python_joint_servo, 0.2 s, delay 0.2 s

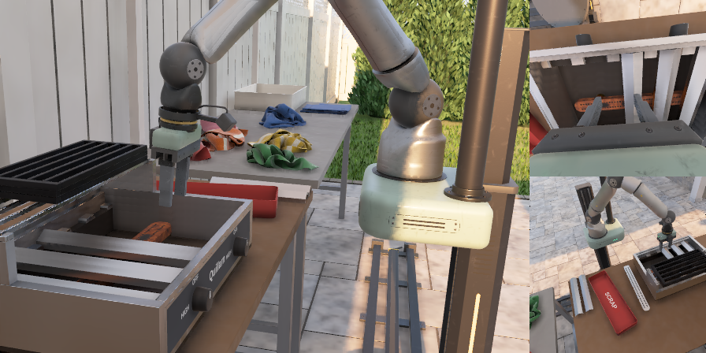R joints -36 36 11 95 -14 47 55, 458 379 157, 9 0 -100, 1 100 0, 58. Torso joints 574. Camera 111 1259 441, 20 -95 -26, -98 -21 3
arm.servo_j([-0.623, 0.629, 0.193, 1.657, -0.246, 0.817, 0.956])
arm.gripper.move(0.058)
torso.move(0.574)

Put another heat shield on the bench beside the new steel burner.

arm.servo_j([-0.678, 0.684, 0.192, 1.538, -0.245, 0.881, 0.990])
